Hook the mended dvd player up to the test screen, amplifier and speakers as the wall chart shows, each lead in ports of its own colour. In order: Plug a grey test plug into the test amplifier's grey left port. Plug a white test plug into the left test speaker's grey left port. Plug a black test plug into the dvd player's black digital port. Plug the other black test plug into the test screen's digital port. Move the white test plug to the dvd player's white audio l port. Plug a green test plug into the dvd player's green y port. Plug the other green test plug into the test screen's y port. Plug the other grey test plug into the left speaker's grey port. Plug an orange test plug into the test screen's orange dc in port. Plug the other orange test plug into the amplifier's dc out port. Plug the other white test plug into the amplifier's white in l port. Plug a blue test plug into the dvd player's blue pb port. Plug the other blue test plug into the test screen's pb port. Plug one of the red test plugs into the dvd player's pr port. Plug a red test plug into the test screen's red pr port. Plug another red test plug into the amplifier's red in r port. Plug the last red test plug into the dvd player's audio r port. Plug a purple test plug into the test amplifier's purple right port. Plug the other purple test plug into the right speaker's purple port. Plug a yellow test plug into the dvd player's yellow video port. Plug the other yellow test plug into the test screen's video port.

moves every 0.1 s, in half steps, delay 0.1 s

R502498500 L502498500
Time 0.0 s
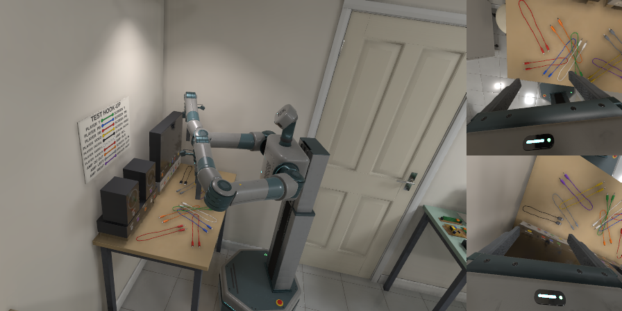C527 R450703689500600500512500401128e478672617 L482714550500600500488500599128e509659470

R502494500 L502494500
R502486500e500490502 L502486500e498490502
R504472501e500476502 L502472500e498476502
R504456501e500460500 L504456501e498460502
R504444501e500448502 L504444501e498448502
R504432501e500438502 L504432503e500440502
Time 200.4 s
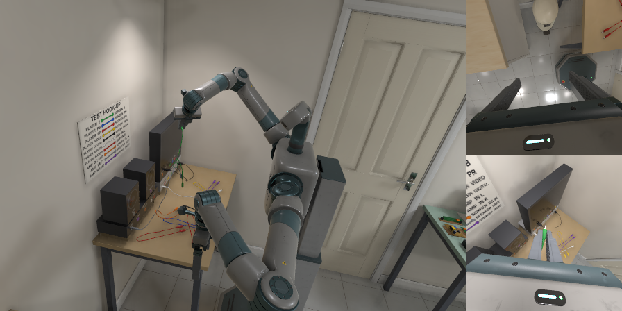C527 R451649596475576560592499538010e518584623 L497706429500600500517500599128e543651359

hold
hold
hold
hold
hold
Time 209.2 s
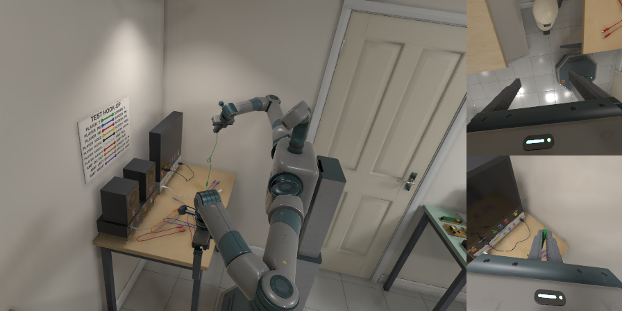C527 R496682674475576560592500539010e580629686 L497706430500600500517500599128e543651359

hold
hold
hold
hold
hold
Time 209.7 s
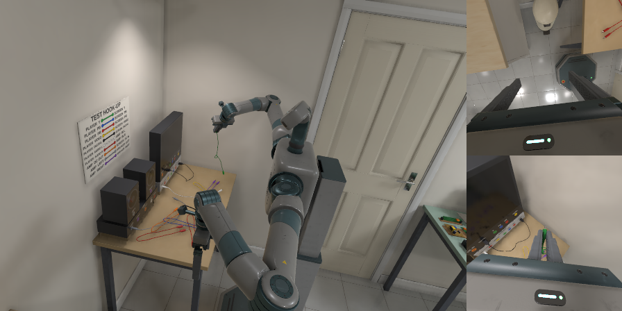C527 R496682674475576560592500539010e580629686 L497706430500600500517500599128e543651359

hold
hold
hold
hold
hold
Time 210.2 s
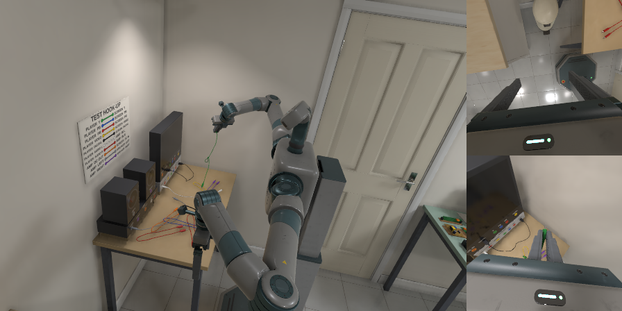C527 R496682674475576560592500539010e580629686 L497706430500600500517500599128e543651359

hold
hold
hold
hold
hold
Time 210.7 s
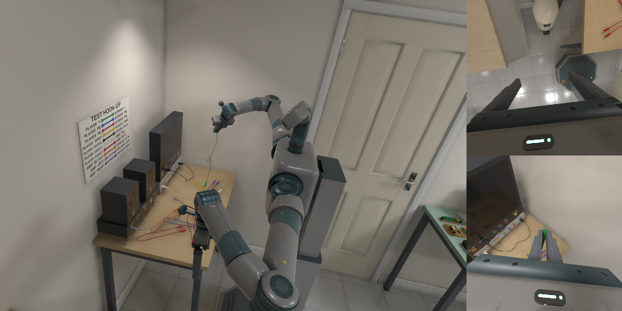C527 R496682674475576560592500539010e580629686 L497706430500600500517500599128e543651359

hold
hold
hold
hold
hold
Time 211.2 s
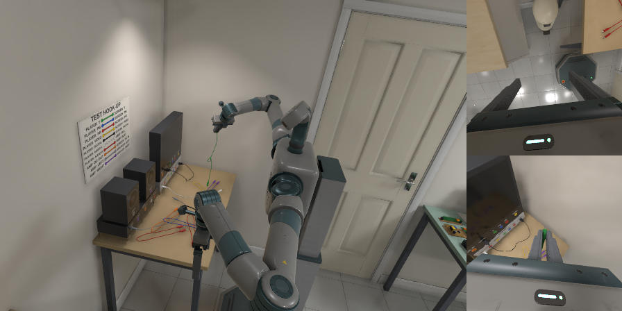C527 R496682674475576560592500539010e580629686 L497706430500600500517500599128e543651359

hold
hold
hold
hold
hold
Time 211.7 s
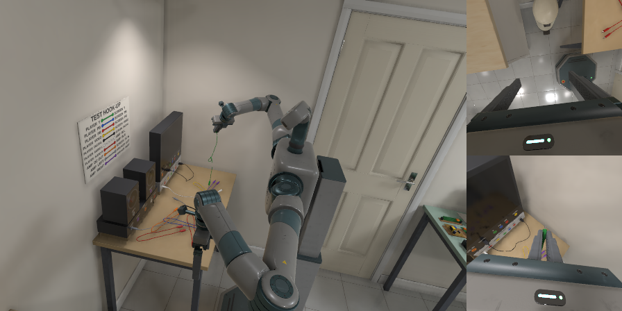C527 R496682674475576560592500539010e580629686 L497706430500600500517500599128e543651359

hold
hold
hold
hold
hold
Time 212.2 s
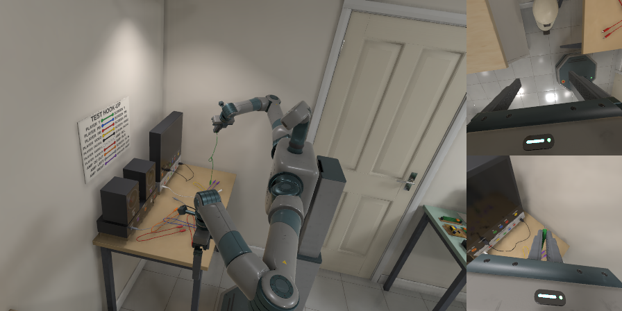C527 R496682674475576560592500539010e580629686 L497706430500600500517500599128e543651359

hold
hold
hold
hold
hold
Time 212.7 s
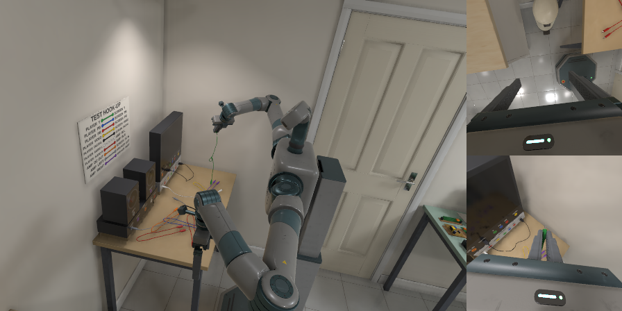C527 R496682674475576560592500539010e580629686 L497706430500600500517500599128e543651359

hold
hold
hold
hold
hold
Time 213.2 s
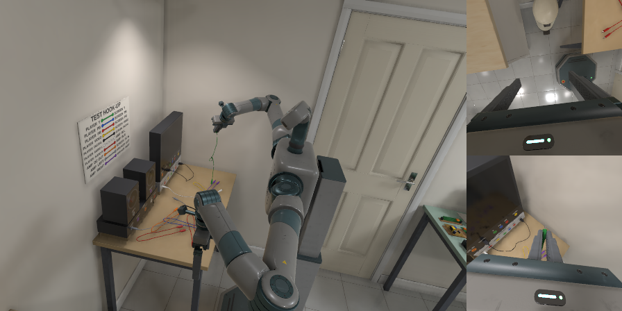C527 R496682674475576560592500539010e580629686 L497706430500600500517500599128e543651359

hold
hold
hold
hold
hold
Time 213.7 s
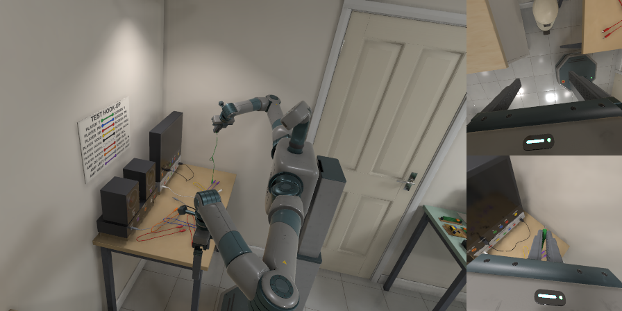C527 R496682674475576560592500539010e580629686 L497706430500600500517500599128e543651359

hold
hold
hold
hold
hold
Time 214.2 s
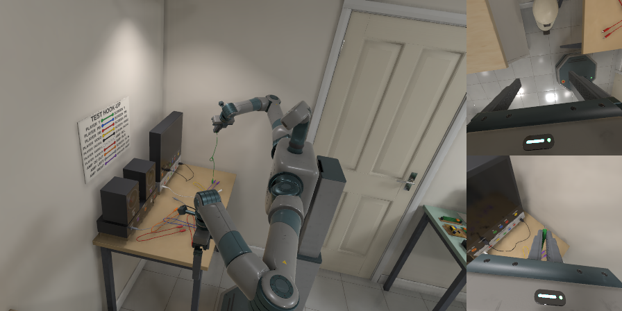C527 R496682674475576560592500539010e580629686 L497706430500600500517500599128e543651359

hold
hold
hold
hold
R501498504500498500500
R498498510500496500500
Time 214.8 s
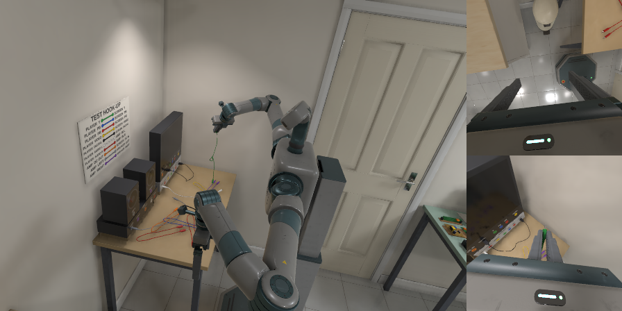C527 R496682674475576560592500539010e580629686 L497706429500600500517500599128e543651359

R492498521500492502500e515530507
R489498530500488502500e525542510
R485502540500484500500
R484500546500482500500
R482500546500480500500
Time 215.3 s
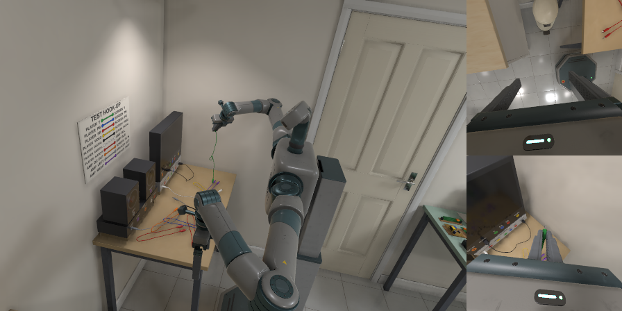C527 R493682680470576557588500547010e584636687 L497706430500600500517500599128e543651359

R482500546500480502500
R482500546502480502500
R482500546502480502500
R482500546502480500500
R480502545500480500500
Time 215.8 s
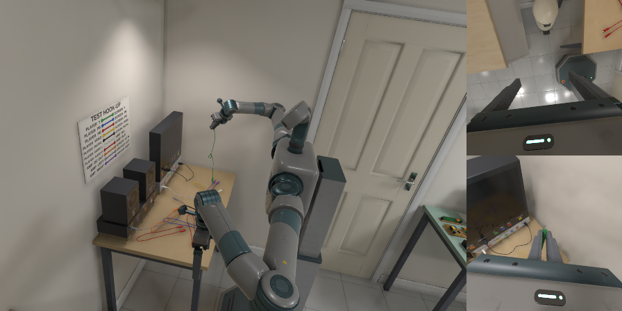C527 R488683690462576553581500559010e591643688 L497706430500600500517500599128e543651359

R480520545500480500500
R479542541500478500500
R484572524498478500500
R488598500498480500500
R498612467496480499500
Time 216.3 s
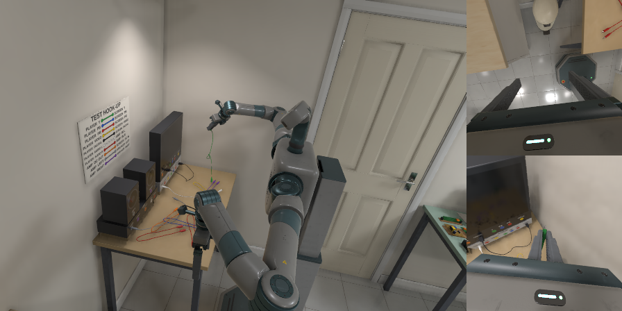C527 R484693697455577546571500570010e596649688 L497706430500600500517500599128e543651359

R504616442496480497500
R510614421497476495500
R512614407495470495500
R511614402495466495500
R507616402493462495500
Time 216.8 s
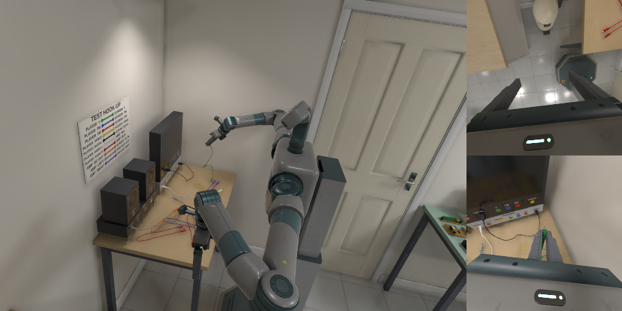C527 R485718682450579535557499582010e597653688 L497706430500600500517500599128e543651359

R500620407495458493500e473510501 Le496500499
R491624413495454493500e461510501
R477632423495452493500e441512500
R465638433495450493500e425518499
R447628456497462495500e411526497
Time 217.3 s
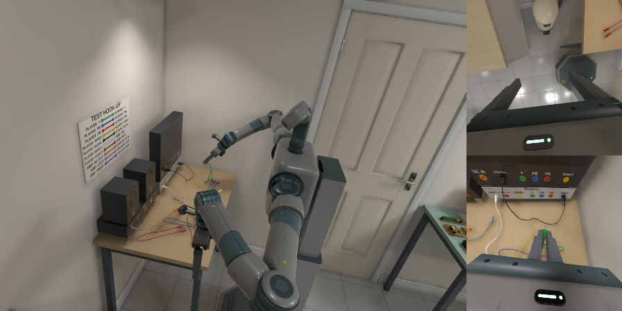C527 R482744665446583517529500596010e588654689 L497706430500600500517500599128e543651359

R433620478498474498500
R411600499500486500500
R388576515
R370548522e367514473
R359526526
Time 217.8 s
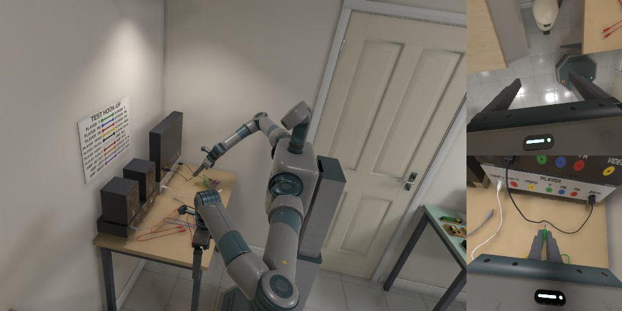C527 R463765664446584509517500599010e564661685 L497706430500600500517500599128e543651359

R368512526
R384508524
R409508519
R434508515e432502470
R460504509e453498478
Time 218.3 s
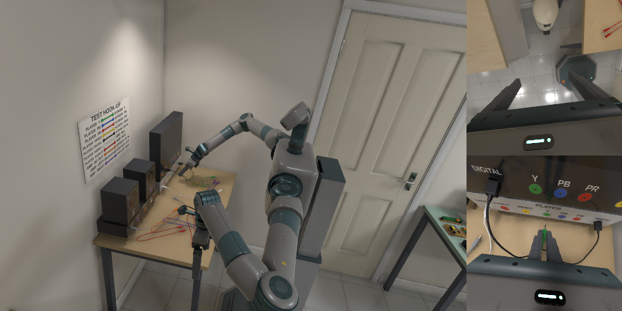C527 R440768667446584509517500599010e544662678 L497706429500600500517500599128e543652359

R479500504e474500487
hold
hold
hold
hold
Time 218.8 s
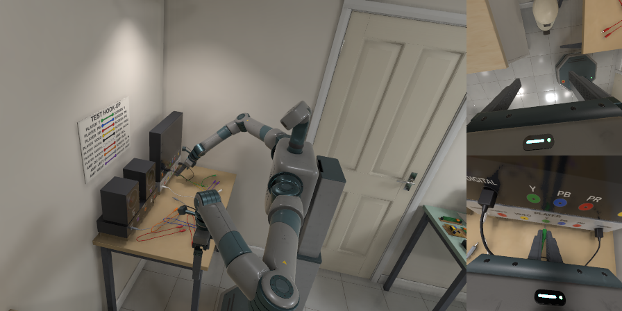C527 R437769668445583510517500598010e541662677 L497706429500600500517500599128e543651359

hold
hold
hold
hold
hold
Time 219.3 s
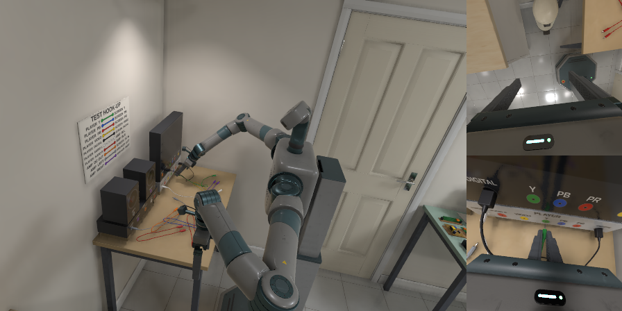C527 R437769668445583510517500598010e541662677 L497706429500600500517500599128e543651359

R502498500
hold
R498500502
R494500501
R489500502
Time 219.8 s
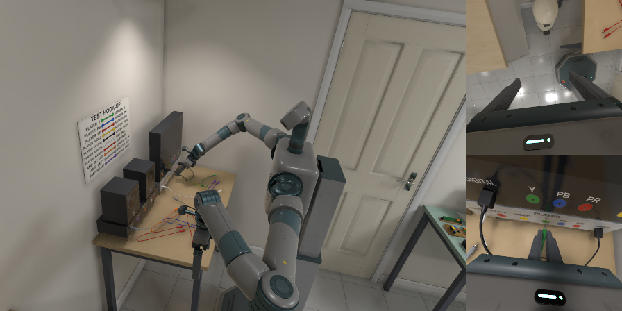C527 R437769668445583510517500598010e540662676 L497706429500600500517500599128e543651359

R487498502
R487498502
R487498502
R489498502
R489498502
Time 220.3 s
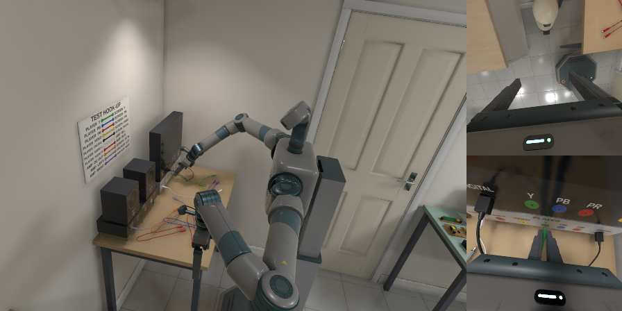C527 R434769668446583510517500598010e538662675 L497706429500600500517500599128e543651359

R487496504
R485496503e485506491
R485496505e493514495
R485498505e495518495
R483498505
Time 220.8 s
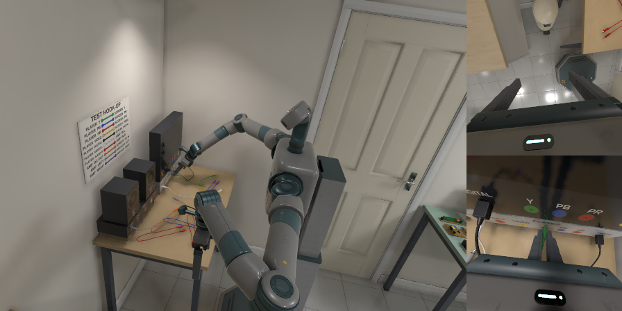C527 R432769669446584509517500599010e537663674 L497706429500600500517500599128e543651359

R481498507
R479498506
R500500500500500500500
R502498502
hold
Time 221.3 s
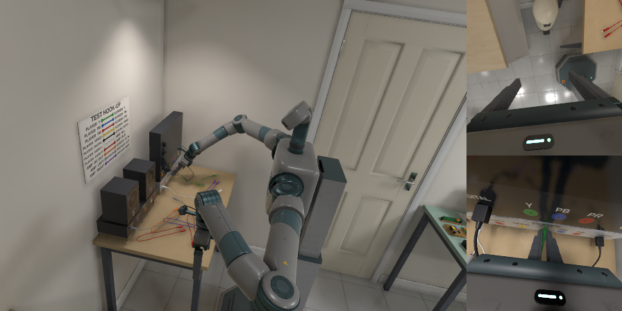C527 R431769669447584509517500598010e536664674 L497706429500600500517500599128e543651359

hold
hold
hold
R500498502501500504500
hold
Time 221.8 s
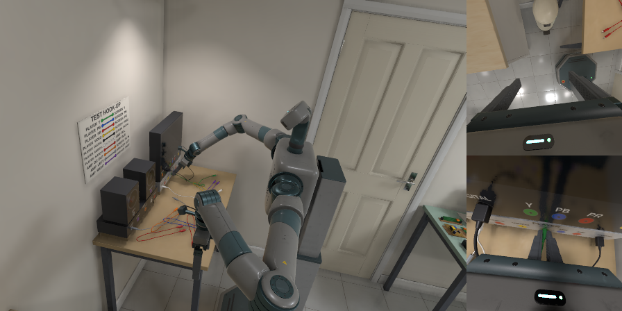C527 R431769669446584509517500599010e537664674 L497706429500600500517500599128e543651359

hold
hold
hold
R502496502500500500514
hold
R502498500
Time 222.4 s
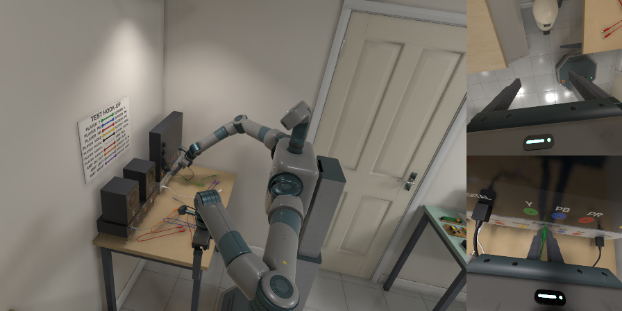C527 R431769669446583509517500599024e537664674 L497706429500600500517500599128e543651359

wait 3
R502496498
R511484498
R523468496500502500500
R543446495500506500500
R562436497500516500500
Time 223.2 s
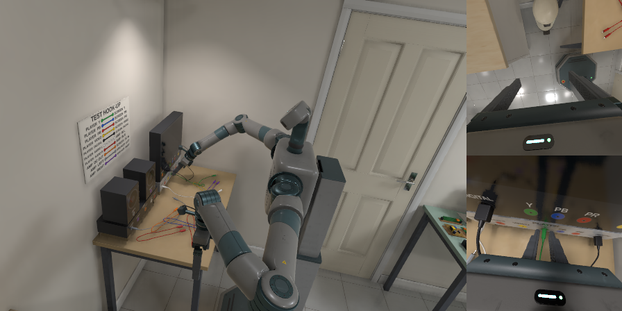C527 R433766669446584510518500598024e541662677 L497706429500600500517500599128e543651359

R575446503500536500500e554482526
R579462512500558500500e540494517
R576484517500574500500e517504507
R571496523500582500500e496514497
R569504524500586500500e479516490
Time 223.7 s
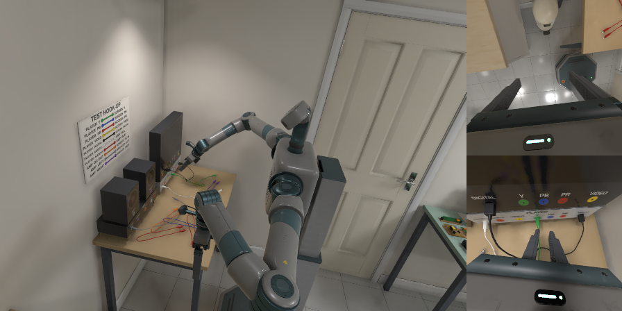C527 R448758671452584527549500587024e549661681 L497706429500600500517500599128e543651359

R569506524500586500500e472514487
R569508526502586500500
R567508524502586498500
R563508525500586498500
R563510525500588498500
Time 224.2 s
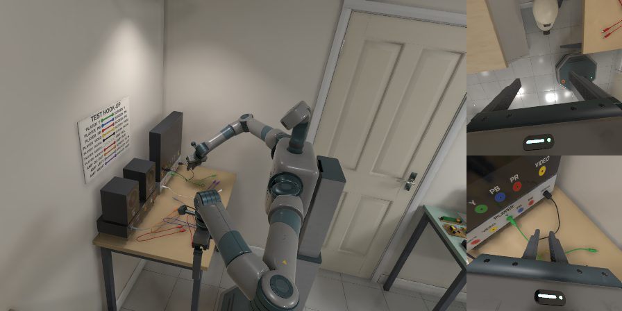C527 R462759676476584550591501542024e544664678 L497706429500600500517500599128e543651359

R561508525500588498500e461514479
R563508525500586498500e463514479
R561506525500586500500e465516480
R563508525500586500500e473520483
R563508525500586500500e480518486
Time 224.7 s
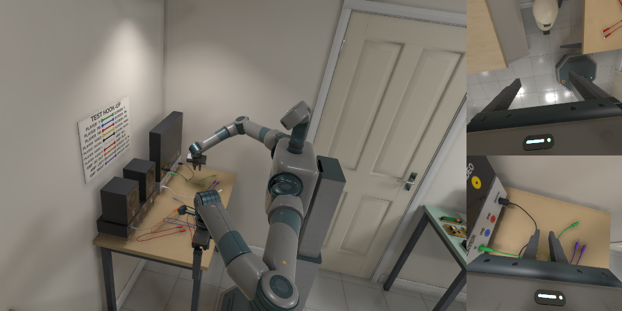C527 R474761682510584554598500481024e538667674 L497706429500600500517500599128e543651359

R565508526500584498500
R563508523500582498500
R559510521500578500500
R551522519500566500500
R542534515500552500500
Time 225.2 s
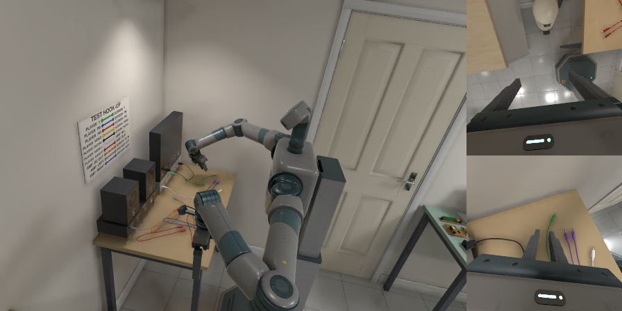C527 R486763687539584538570500429024e537671673 L497706429500600500517500599128e543651359

R527540509500534500500
R513540504
R506526501
hold
R502502500
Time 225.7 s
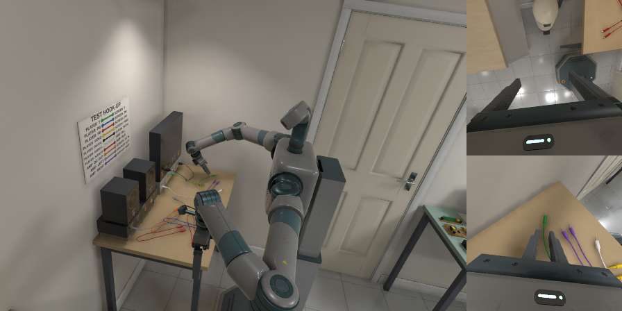C527 R490771689546584530555500416024e536675671 L497706430500600500517500599128e543651359

hold
hold
R515504509500502500500
R529508517500504500500
R546512528500506500500
R553518536500508500500
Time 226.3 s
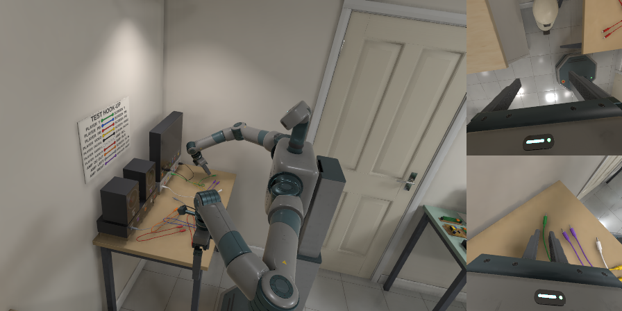C527 R493772690546584529554500416024e538676673 L497706429500600500517500599128e543651359

R551526535
R543534530500506500500
R533536520
R521532510
R510520504
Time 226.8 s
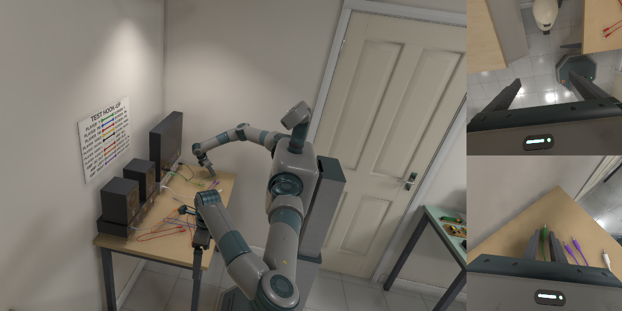C527 R502778697548584527550500414024e543678675 L497706430500600500517500599128e543651359

hold
hold
hold
hold
R502498498500500500476
hold
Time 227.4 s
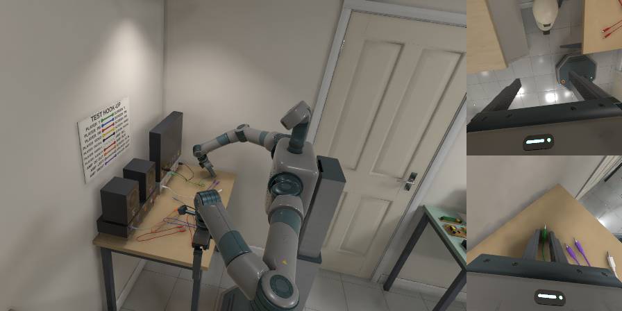C527 R502780697548584527550500414019e543679674 L497706430500600500517500599128e543651359

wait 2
R502498500
hold
R502490500
R502474500
R498448498500496502500
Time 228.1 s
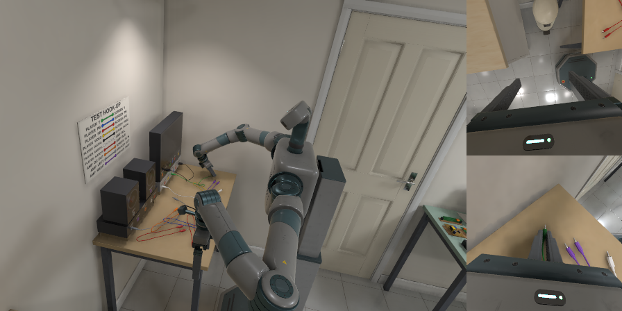C527 R502779697548584527550500414010e543678675 L497706430500600500517500599128e543651359

R495420495500490500500
R482408487500476500500e513450517
R464414473500454500500e504448513
R450428463500434500500e499458508
R441444457500422498500
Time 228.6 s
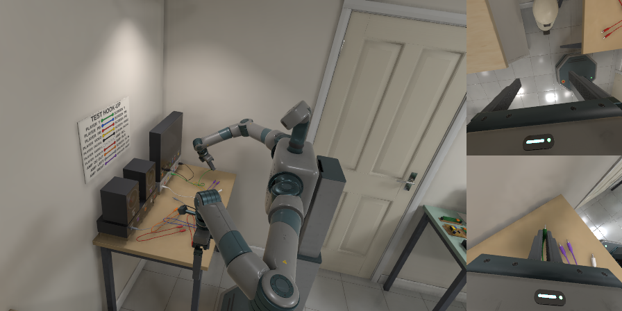C527 R497763693539584537569500428010e546669678 L497706430500600500517500599128e543651359

R437452456500418498500
R435458454500418500500
R435458454500416500500
R437458454500416500500
R437458454500416500500e515476509
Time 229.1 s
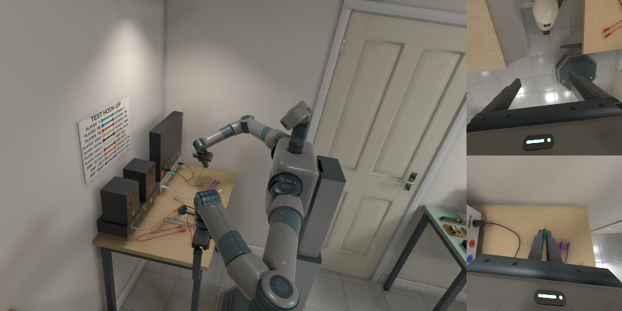C527 R483754684512584554598500480010e547664679 L497706429500600500517500599128e543651359

R437458454500416500500e515472509
R437460454500416502500e519472509
R437460454500416502500
R437458454500416502500
R437458454500416500500
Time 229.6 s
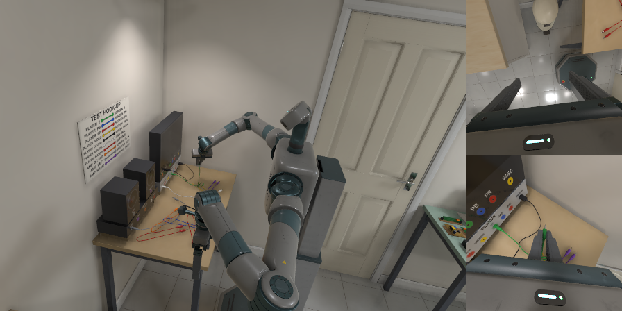C527 R470746674479584551592500539010e552659682 L497706429500600500517500599128e543651359

R435458454500416500500
R433458454498416500500
R433458456498416502500e525478508
R433458456498416502500e519474507
R428470459500420502500
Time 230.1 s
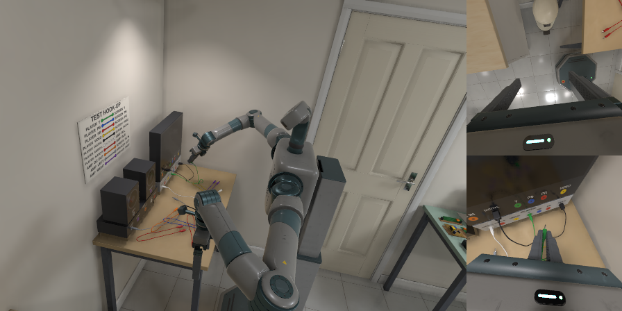C527 R456738665454584529553500585010e558654684 L497706429500600500517500599128e543651359

R419492465500426502500
R417520477500442502500
R422542492500464502500
R437552501
R455548504
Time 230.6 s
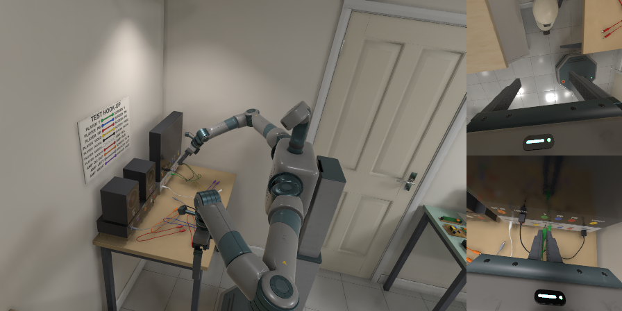C527 R439742660447584510518500598010e551655681 L497706430500600500517500599128e543651359

R473534503
hold
hold
hold
hold
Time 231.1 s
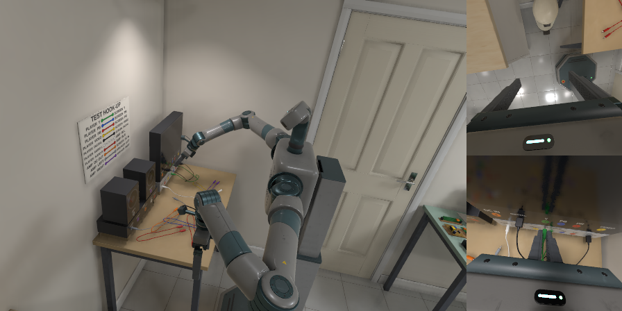C527 R436746661446584510518500598010e547657680 L497706429500600500517500599128e543651359

hold
hold
R502498500
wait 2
R500498500
R494500501
R490500500
R487500502
R489498502
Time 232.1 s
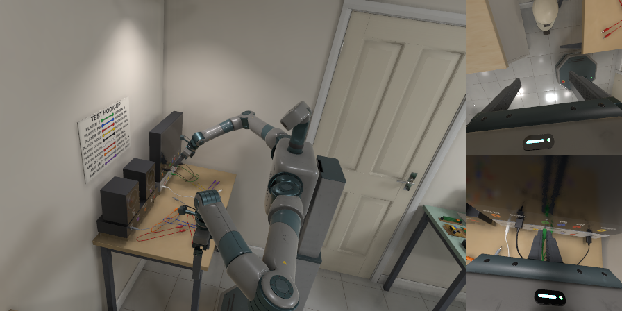C527 R434746661446584510518500598010e545658679 L497706429500600500517500599128e543651359

R489498502
R489498502e485494493
R487498504
R485498503
R483498503
